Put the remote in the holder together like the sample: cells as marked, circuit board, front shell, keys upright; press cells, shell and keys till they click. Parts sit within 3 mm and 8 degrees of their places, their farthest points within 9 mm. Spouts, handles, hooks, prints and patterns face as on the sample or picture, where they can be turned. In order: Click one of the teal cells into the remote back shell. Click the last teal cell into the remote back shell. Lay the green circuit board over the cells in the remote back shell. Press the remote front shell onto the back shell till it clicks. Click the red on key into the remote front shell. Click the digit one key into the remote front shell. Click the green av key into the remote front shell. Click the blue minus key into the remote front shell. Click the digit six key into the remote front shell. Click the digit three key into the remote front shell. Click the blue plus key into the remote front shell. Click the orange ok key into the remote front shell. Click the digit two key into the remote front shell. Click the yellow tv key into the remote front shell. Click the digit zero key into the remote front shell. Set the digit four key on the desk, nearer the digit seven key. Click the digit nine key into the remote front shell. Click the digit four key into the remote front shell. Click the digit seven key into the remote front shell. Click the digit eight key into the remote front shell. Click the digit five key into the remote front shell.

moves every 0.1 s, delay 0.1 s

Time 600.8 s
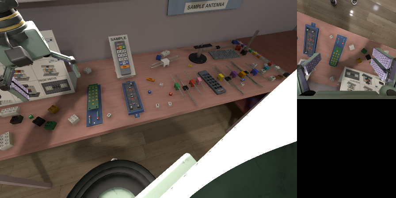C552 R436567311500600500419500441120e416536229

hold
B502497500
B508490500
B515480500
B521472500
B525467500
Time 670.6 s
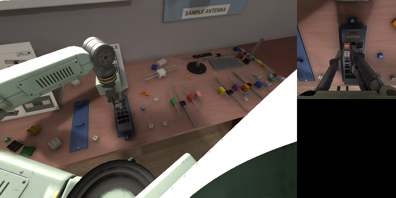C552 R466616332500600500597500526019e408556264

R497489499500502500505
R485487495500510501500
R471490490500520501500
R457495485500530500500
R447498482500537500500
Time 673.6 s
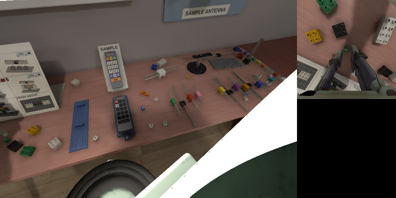C552 R361618295500600500433500426021e406572218

R500514500500501500500
R500509500
R500504500
hold
hold
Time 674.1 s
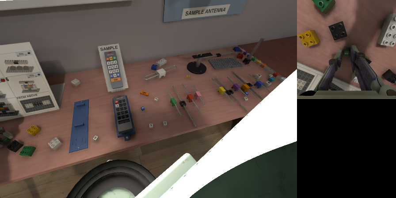C552 R361623295500600500432500426021e406574218

R500500500500500500487
hold
hold
hold
hold
hold
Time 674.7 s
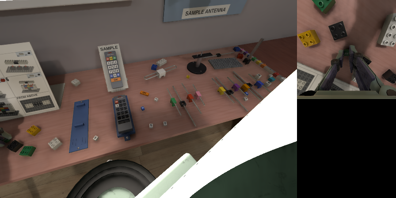C552 R361623295500600500432500426013e406574218

R500500500500500500494
hold
hold
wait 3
R500493500
R501485500
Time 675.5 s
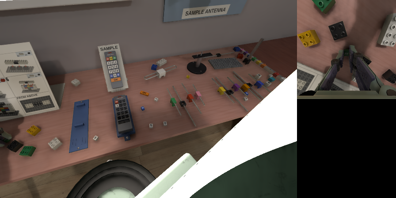C552 R361623295500600500432500426013e406574218

R502472501500499500500
R508466503500495500500
R527473511500482500500e504474500
R547488518500469499500e506473497
R558496522500462499500
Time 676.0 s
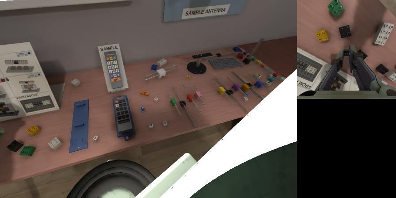C552 R372610300499600500452500412013e408563218

R561499523500459499500
R561500524500459499500
R561501525500459499500
R562501525501459499500e499489517
R563500525501458499500e499487520
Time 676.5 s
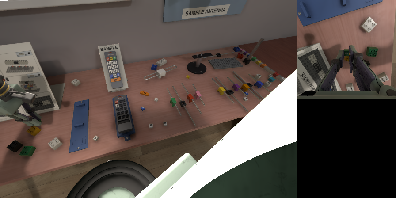C552 R401609311499600499517499401013e409555222

R562500524501458499500e501482525
R562500524500459499500e499487531
R561500524500460499500e495500536
R563500525500458499500e494505543
R561500524501459499500e498502545
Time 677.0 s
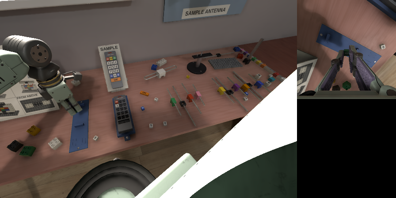C552 R433609324499600499580500439013e408550240

R561500524501459500500e500503549
R560500524500459500500e504502554
R558501523500461499500e508501554
R550501520500466499500e510500547
R539503515501473499500e508507538
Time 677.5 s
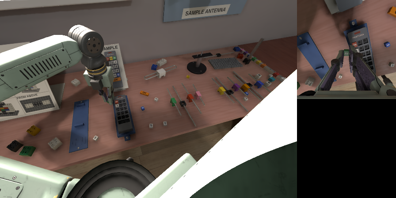C552 R466609337500600499599501512013e410550267

R524507509501482499500e505510525
R510511504
R502508501500498500500
hold
R500500500
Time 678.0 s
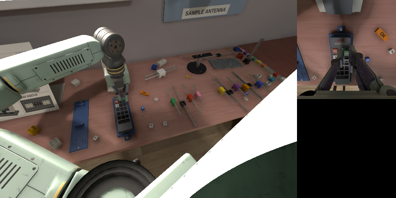C552 R473613340500600500596500528013e412553274

hold
hold
R500502500
R500504501
R500505501
R500505500
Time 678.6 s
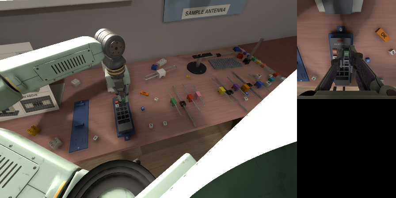C552 R473614340500600499596500528013e412553274

R500505500
R500506500
R500506500
R500505500
R500505500
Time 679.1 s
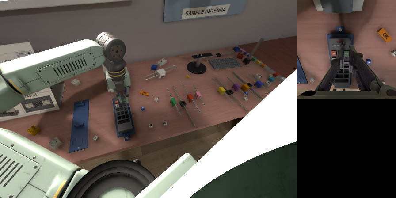C552 R473616340500600500596500528013e411554274

hold
hold
R500502500
R500500500500499500510
R500500500500499500506
hold
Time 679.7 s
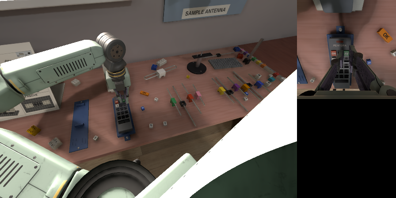C552 R473616340500600500596500528019e411554274

hold
R500499500
R500495500
R501491500500500500505
R510489497500498500500
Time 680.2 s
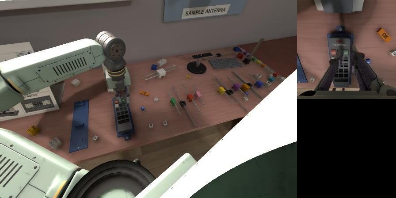C552 R474614340500600500596500529019e412553274

R521489494500495500500
R534493491500492500500e509491515
R541497489500491500500e509504525
R539502489500491500500e509507526
R532506491500493500500
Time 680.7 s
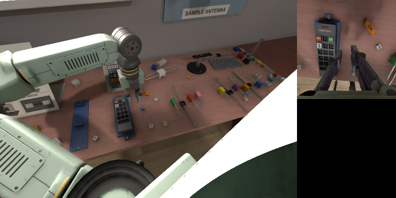C552 R492612335499600500591501542024e416552283

R519508494500496499500
R508509497500498499500
hold
R500502500
hold
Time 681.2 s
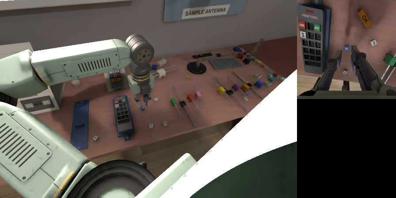C552 R495615334500600500589500545024e418552287

hold
R500505501
R500510501
R500515500
R500517500
R500514500
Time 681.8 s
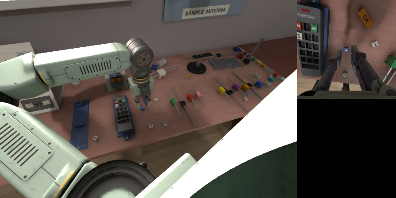C552 R495619334500600500589500545024e418554287

R500509500500499500500
R500504500
hold
hold
R500500500500500500484
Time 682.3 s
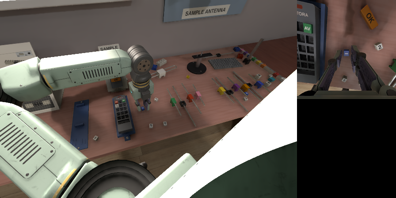C552 R495623334500600500589500546024e417555288

hold
hold
hold
hold
hold
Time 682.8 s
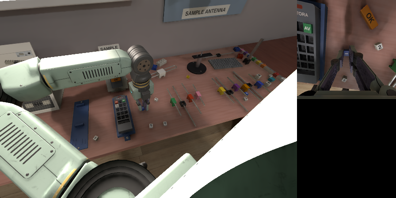C552 R495623334500600500589500545013e417555288

R500500500500500500494
hold
hold
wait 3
R500495500
R500488499
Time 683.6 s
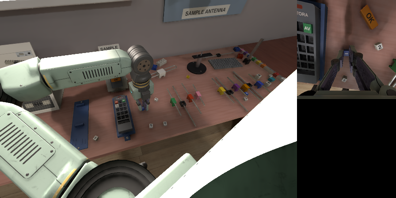C552 R495622334500600500589500545013e418555288

R499478499
R497471498500501500500
R484474489500504500500
R469480479500507500500e480506463
R459490472500509500500
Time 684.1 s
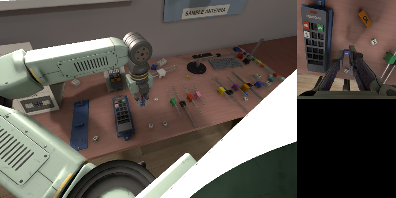C552 R491611330500600500591500542013e413552278

R457498470499509500500
R463503474499508500500
R470505479499507501500
R482508488
R493510496
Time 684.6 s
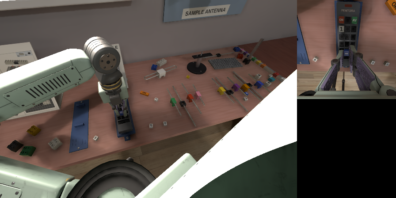C552 R471611317500600500596500529013e405560256

R499507499500501500500
hold
R500500500
hold
hold
hold
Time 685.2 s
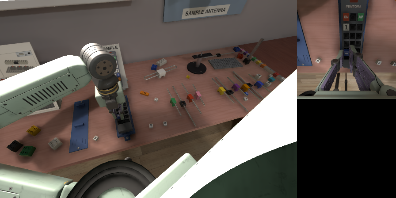C552 R471613317500600500596500528013e405561256

R500502500500499500500
R500504500
R500505500
R499505500
R500505500
R500506500
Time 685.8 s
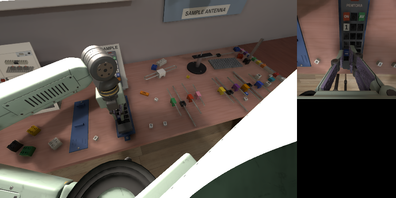C552 R471615317500600500596500529013e405562256

R500509500
R500506500
R500505500
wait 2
R500502500
R500500500500500500510
